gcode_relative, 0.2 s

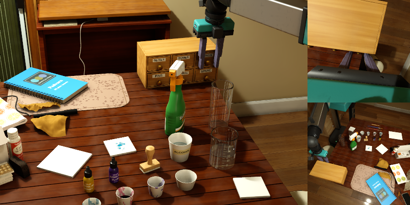R 813 267 81, 10 1 -99, 6 -100 0, 45. Camera -578 764 750, 85 -18 -49, -20 -98 2

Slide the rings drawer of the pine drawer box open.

G91 G1 X0.0 Y0.0 Z0.0 A0.0 B0.0 C0.0 S5.1
